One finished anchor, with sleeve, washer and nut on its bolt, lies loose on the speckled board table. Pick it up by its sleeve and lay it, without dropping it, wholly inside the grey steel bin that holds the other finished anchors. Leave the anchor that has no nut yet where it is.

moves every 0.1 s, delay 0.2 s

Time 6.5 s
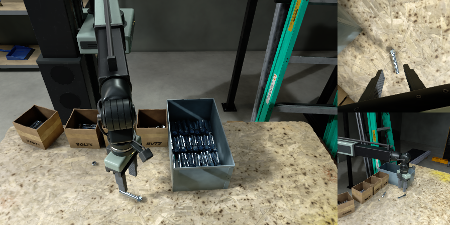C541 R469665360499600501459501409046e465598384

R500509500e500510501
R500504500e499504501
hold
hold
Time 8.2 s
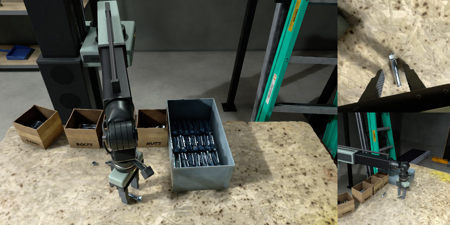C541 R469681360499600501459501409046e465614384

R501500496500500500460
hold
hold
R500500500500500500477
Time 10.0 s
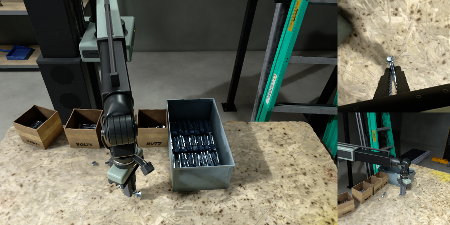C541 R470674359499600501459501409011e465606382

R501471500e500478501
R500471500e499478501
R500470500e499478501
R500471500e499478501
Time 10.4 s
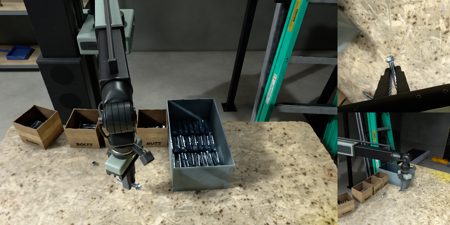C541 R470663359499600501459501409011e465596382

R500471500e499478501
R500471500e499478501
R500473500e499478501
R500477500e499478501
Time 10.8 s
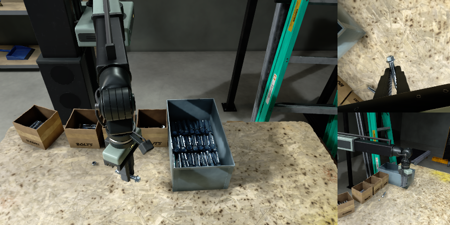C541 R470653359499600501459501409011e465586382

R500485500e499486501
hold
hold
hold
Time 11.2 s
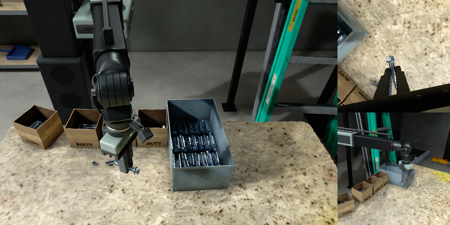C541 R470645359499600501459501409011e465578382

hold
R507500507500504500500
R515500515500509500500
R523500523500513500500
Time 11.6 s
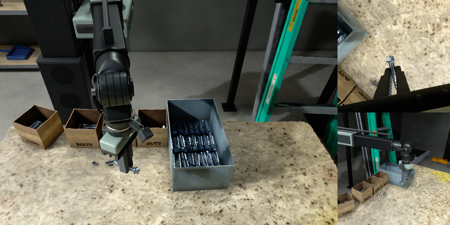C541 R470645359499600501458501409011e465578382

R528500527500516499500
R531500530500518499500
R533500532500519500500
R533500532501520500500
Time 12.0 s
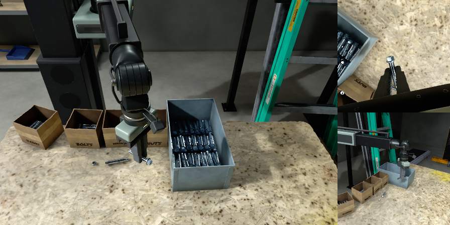C541 R480645369500600501440500420011e473578391

R533500532501520499500
R532500531500519499500
R533500532500519499500
R533500532501519499500
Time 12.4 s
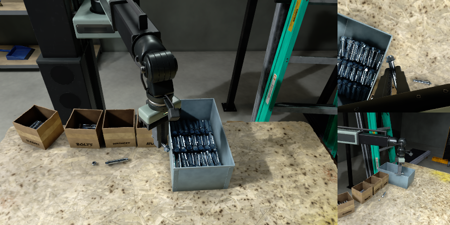C541 R494645383500600501420500440011e484578404

R532500531501519499500
R532500531500519500500
R532500531500519500500
R530500529501517499500
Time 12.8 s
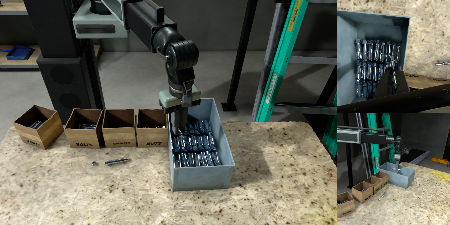C541 R508645396500600501406500466011e496578416

R525500525501515499500
R519500518500511499500
R513500512500507500500
R507500507501504500500
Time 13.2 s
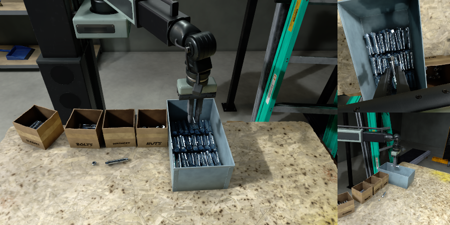C541 R520645408500600501401500489011e506578427

hold
hold
hold
hold
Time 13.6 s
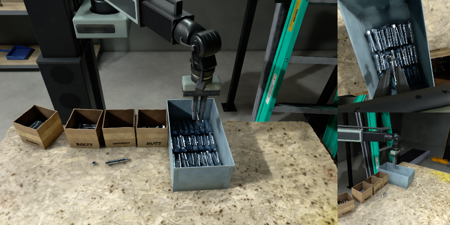C541 R523645410500600501400500494011e509578430

hold
R500504500e499504501
R500511500e499511501
R500519500e499518501
R500525500e499522501
R500529500e499523501
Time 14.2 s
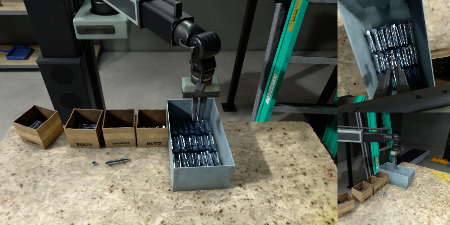C541 R523647410500600501400500494011e509580430

R500528500e499522501
R500528500e499522501
R500528500e499522501
R500529500e499522501
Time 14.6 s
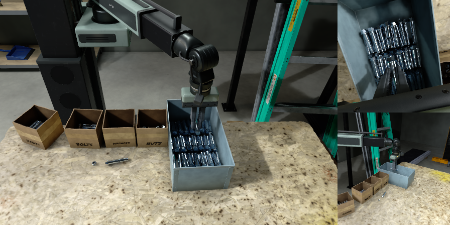C541 R523657410500600501400500494011e509590430

R500528500e499522501
R500527500e499522501
R500524500e499522501
R500517500e499517501
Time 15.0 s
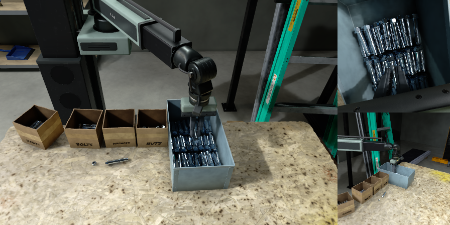C541 R523667410500600501400500494011e509600430

hold
R500502500
hold
R500501500501500500500
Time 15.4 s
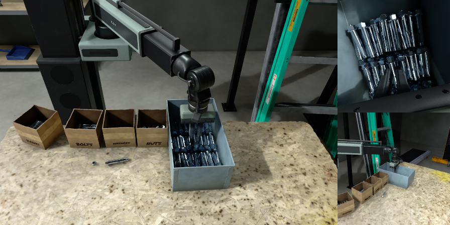C541 R523673410501600500400500494012e509607431

hold
R500501500501500500515
hold
hold
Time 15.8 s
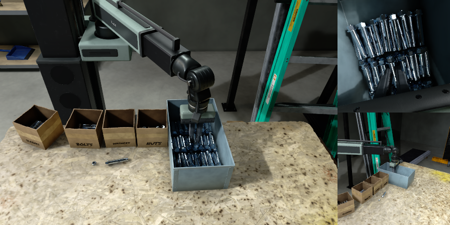C541 R523674410501600499400501494011e509607431

hold
hold
hold
hold
hold
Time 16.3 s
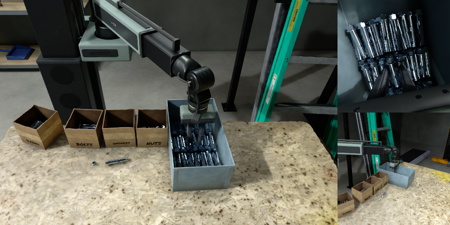C541 R523674410501600500400501494026e509607431

R500499500
R500495500e500496499
R500489500e500489499
R500482500e500483499
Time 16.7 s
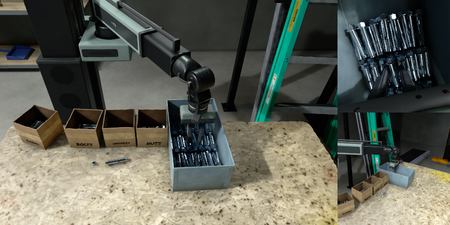C541 R523674410501600501400501494026e509607431

R500476500e500479500
R500471500e500477500
R500470500e500477500
R500472500e500478500
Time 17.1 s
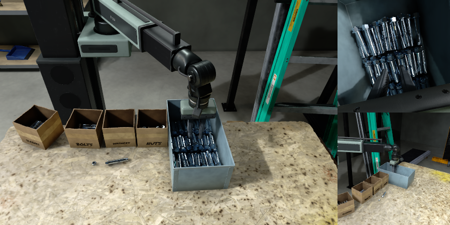C541 R523667410501600501400501494026e509600430

R500471500e500478500
R500471500e500478500
R500471500e500478500
R500471500e500478500
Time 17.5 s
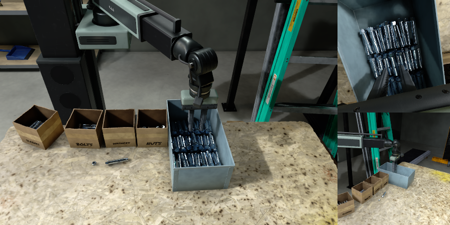C541 R523657410501600501400501494026e509590430

R500472500e500478500
R500472500e500478500
R500476500e500478500
R500482500e500482500
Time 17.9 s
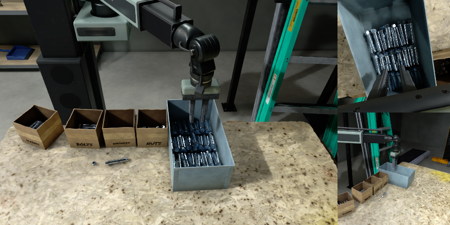C541 R523647410501600501400501494026e509580430

hold
R500499500
hold
hold
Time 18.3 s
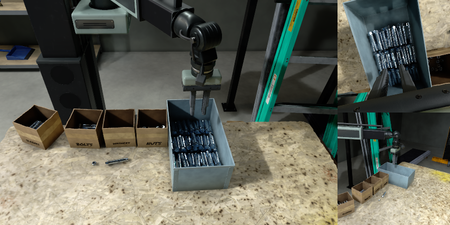C541 R523640410501600501400501494026e509573430

hold
hold
hold
hold
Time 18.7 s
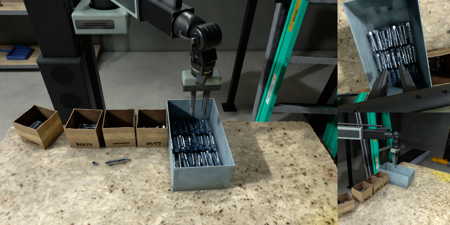C541 R523640410501600501400501494026e509573430

hold
hold
hold
hold
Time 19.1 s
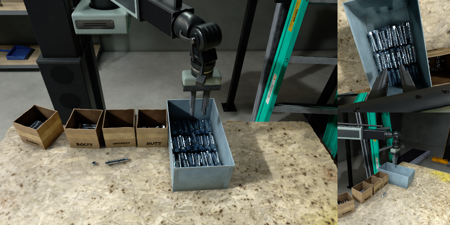C541 R523640410501600501400501494026e509573430

done
